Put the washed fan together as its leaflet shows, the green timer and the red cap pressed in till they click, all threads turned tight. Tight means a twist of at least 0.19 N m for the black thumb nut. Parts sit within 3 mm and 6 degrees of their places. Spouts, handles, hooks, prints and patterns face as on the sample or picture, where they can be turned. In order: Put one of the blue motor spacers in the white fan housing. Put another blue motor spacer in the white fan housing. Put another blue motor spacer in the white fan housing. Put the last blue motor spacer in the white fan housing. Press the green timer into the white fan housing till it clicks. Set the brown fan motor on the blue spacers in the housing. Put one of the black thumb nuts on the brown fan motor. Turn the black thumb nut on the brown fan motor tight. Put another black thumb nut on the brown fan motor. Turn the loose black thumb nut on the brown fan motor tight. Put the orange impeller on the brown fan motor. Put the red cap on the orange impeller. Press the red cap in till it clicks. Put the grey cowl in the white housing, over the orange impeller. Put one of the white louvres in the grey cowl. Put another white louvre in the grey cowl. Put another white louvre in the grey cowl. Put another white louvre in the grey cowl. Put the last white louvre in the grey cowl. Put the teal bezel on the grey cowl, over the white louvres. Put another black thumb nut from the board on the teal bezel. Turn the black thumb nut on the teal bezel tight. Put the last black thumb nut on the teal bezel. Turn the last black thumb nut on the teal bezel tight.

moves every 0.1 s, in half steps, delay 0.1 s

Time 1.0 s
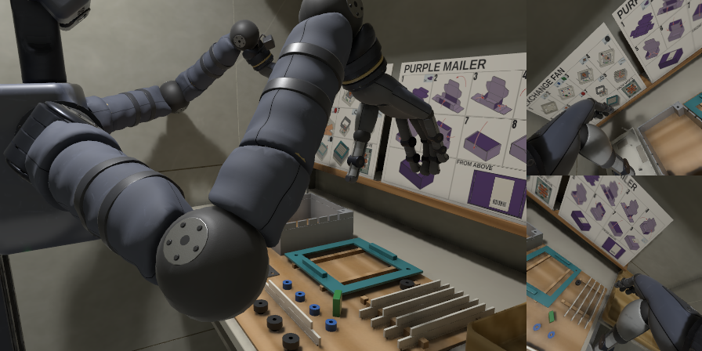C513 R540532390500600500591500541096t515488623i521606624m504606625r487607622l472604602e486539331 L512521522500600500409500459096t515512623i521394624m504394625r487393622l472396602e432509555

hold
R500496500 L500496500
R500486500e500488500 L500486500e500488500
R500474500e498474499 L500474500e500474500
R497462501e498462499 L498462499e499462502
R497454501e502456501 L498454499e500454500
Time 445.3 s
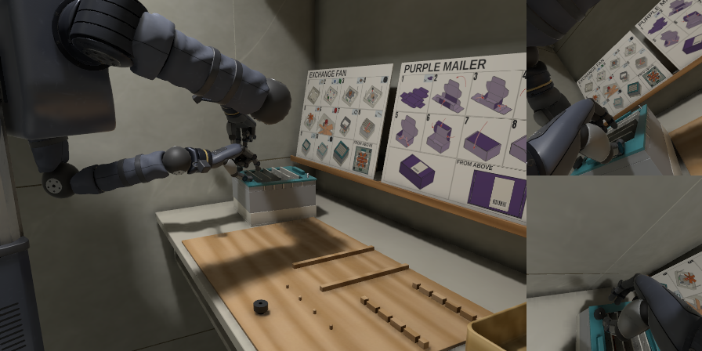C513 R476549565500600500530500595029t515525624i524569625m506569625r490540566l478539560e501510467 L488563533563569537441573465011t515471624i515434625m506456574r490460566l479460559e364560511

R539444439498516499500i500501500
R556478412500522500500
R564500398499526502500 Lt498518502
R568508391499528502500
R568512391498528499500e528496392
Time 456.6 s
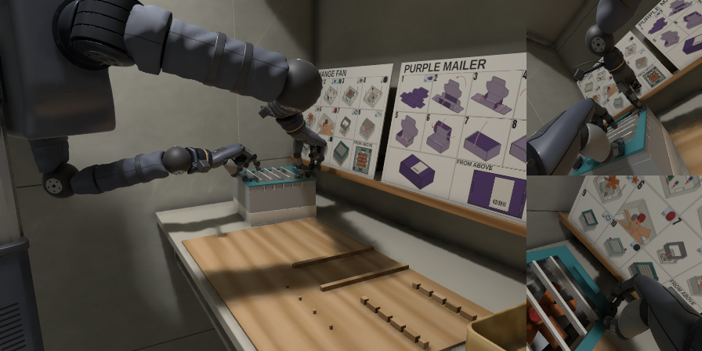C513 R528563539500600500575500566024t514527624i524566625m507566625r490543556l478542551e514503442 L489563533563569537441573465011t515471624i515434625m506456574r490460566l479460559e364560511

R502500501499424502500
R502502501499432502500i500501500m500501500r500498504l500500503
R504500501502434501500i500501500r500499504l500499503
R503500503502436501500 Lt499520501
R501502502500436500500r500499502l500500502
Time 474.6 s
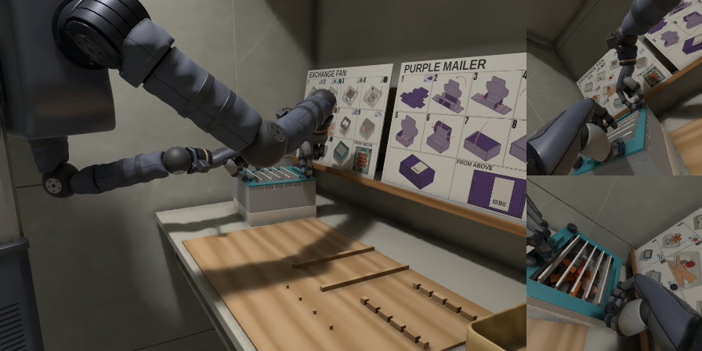C513 R528564539500600499498501600018t514531624i524564625m506564625r490540560l479540555e496532446 L488563533563569537441573465011t515471624i515434625m506456574r490460566l479460559e364560511

R501502502500610500500t502512496i499494498l500501498
R501502502500612500500t502510497i499495498
R501502502500596500500t500504499i499498499m500498499r500499500l500499500
R501500502498570499500t500499500i500501500m500501500r500499501l500499501e480500540
R502500501498522499500t500498500i500502500m500502500
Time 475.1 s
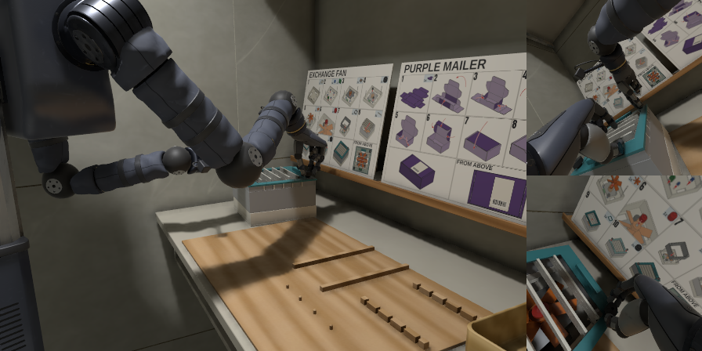C513 R528564539500600501582500557018t515531624i524564625m506564625r490541558l478541552e484541452 L488563533563569537441573465011t515471624i515434625m506456574r490460566l479460559e364560511

R502500501498472499500t500497500i500503500m500503500r500500501
R502502501498428501500t500497500i500503500m500503500
R504502499498398501500t500498500
R504500499500390500500r500500501l501500501 Lt498520502
R504500501502392501500t501499500r500500503
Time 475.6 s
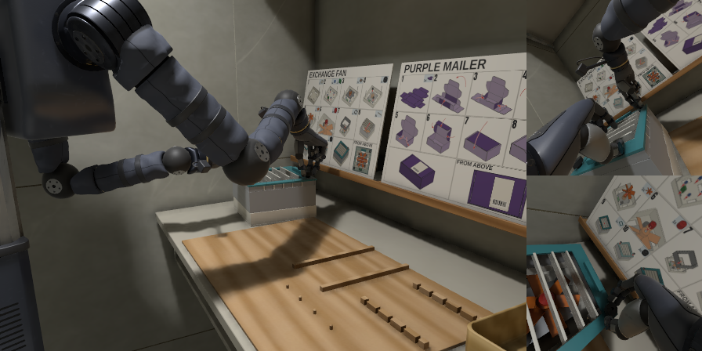C513 R528564538500600499558501582025t514527624i524568625m506568626r490540559l478540553e490538446 L488563533563569537441573465011t515471624i515434625m506456574r490460566l479460559e364560511

R502502501501394502500r500500504l500500502
R503502503501394502500r500500503 Lt499520502
R503500503501402502500t500504500i499495500m500494500r500501505l500499505
R501500502501422502500
R499500502502460501500i500495500m500494500
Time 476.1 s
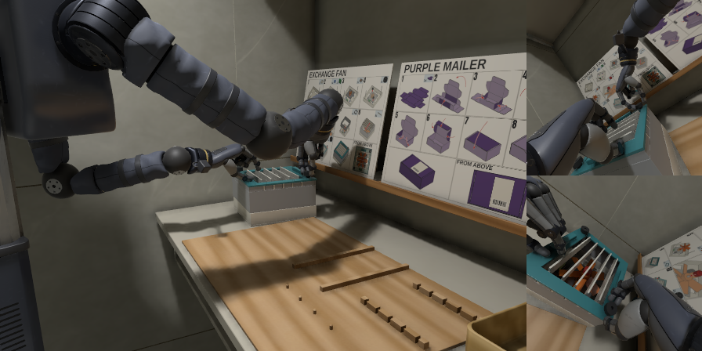C513 R528564538500600500464501593025t515527624i524567625m506567626r490540563l478540556e500525451 L489563533563569537441573465011t515471624i515434625m506456574r490460566l479460559e364560511

R499502502500510500500t500504500i500499500m500499499
R500502500498552499500t500504499i500498499m500498499r500500499e486540464
R501502498500584500500t501509498i499497499m500496498r500500497l501500498e468562455
R500502500500602500500t503512496i499494498m499493497
R499502502500608500500r500500497l501501497
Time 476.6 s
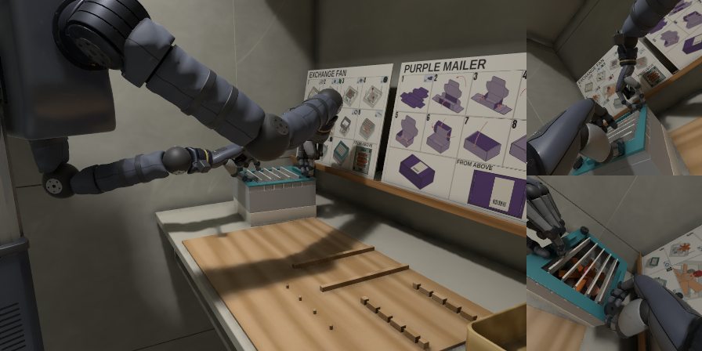C513 R528564539500600500481500598018t514530624i524564625m507564625r490541565l478539559e497530449 L489563533563569537441573465011t515472624i515434625m506456574r490460566l479460559e364560511

R499502502500612500500t503511497i499493498m499492497r500500497e452548498 Lt499519502
R499502502501614498500r500500497l501500498
R501502502501612498500t502508498i499495499m500495499l500500499
R499500502500590500500t500502500i500499500m500499500r500500501l500500501e463510545
R499500502500556500500t500499500i500501500m500502500
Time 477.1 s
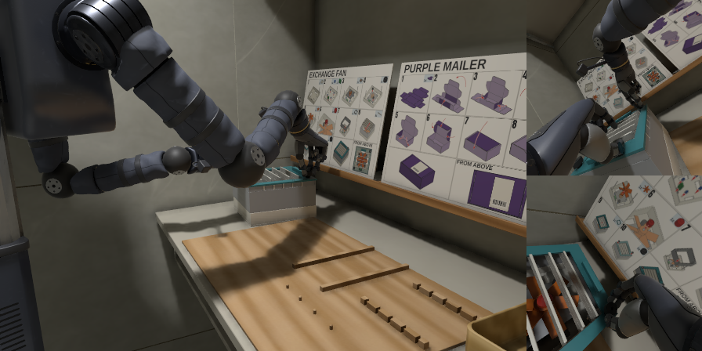C513 R528564539500600500575500566017t514531624i524564625m506562625r490540561l479540555e485541450 L488563533563569537441573465011t515471624i515434625m506456574r490460566l479460559e364560511

R501500502499506498500t500498500i500502500m500503500 Lt498519502
R502500501498460499500t501498500i500503500r500500501
R502502501498420499500e543486453
R502502501500396500500m500502500
R504500499499390502500
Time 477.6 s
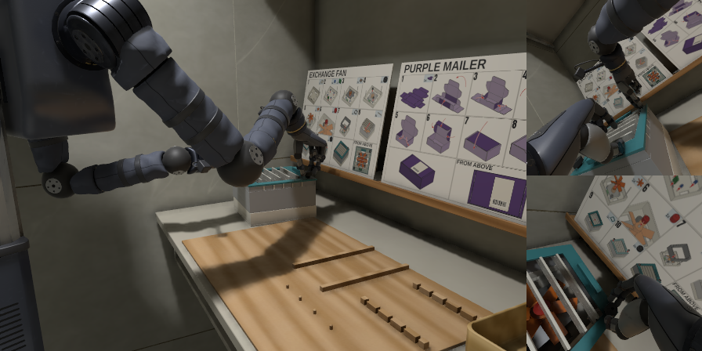C513 R528564539500600499569500572023t514528624i524567625m506566626r490540563l479540557e487540448 L488563533563569537441573465011t515471624i515434625m506456574r490460566l479460559e364560511

R504498501501392502500
R504500501502394501500t500499500r500500501l500499501
R504502501502394501500t501501501i500498500m501498500r500500503l500499503
R503500503501408502500t501504501i500495500m501495500
R501500504501432502500t501504500i500495500
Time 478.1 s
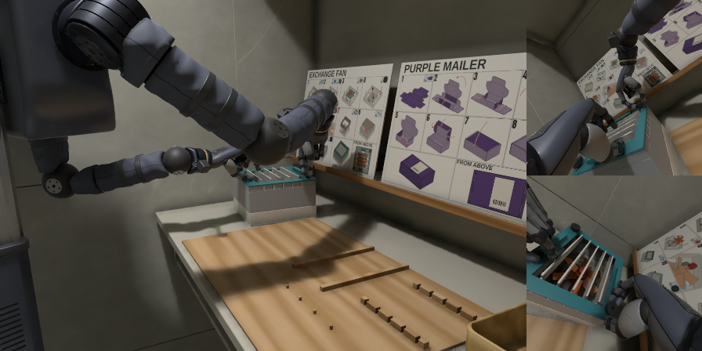C513 R528564538501600499475501597024t514528624i524567625m506567625r490540564l479539558e499528448 L488563533563569537441573465011t515471624i515434625m506456574r490460566l479460559e364560511

R501500502500476500500i500494500m500494500
R502502501500524500500t500504498i500498499m500499499
R500504500500564500500t500510498i499497499m500498499r500500499l500500499e477554460
R501502498500594500500t501515496i499496498m499496497r500500497l501500497e461568455
R502502501500608500500t502516496i499495498m499493497
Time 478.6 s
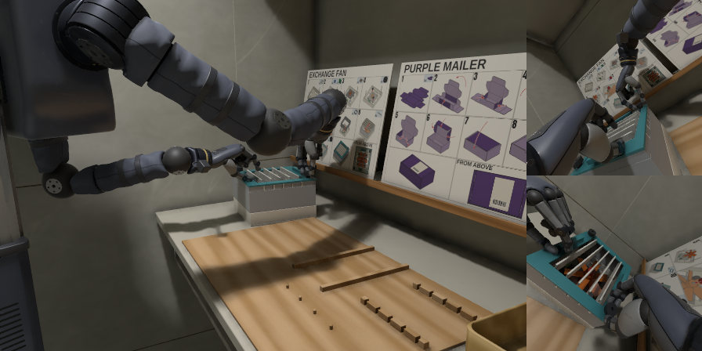C513 R528564539500600500469500595019t514529624i524563625m507564626r490540566l479539560e499528450 L488563533563569537441573465011t515471624i515434625m506456574r490460566l479460559e364560511

R501502502500610500500t503514496i499494498r500500497
R501502502500612500500t502513496r500500497l501500497e449544510
R501502502500616500500
R501500502498604499500t501507498i499497499m500496499r500500499l500500499e457518546
R501500502499578498500t499500500i500499500m500501500r500500502l500500502
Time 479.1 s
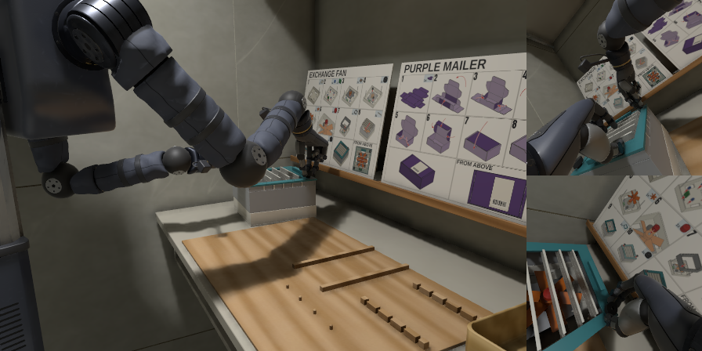C513 R528564538499600501567500574017t515531624i524564625m506564625r491540561l480539555e485541449 L488563533563569537441573465011t515471624i515434625m506456574r490460566l479460559e364560511

Rt500498500i500502500m500502500r500500502l500500502
R504500501498486499500t500498500i500503500m500503500
R504500501498440501500t501497500i500504500m500503500
R502500499499406502500i500502500m500502500
R502500499500392500500t500498500
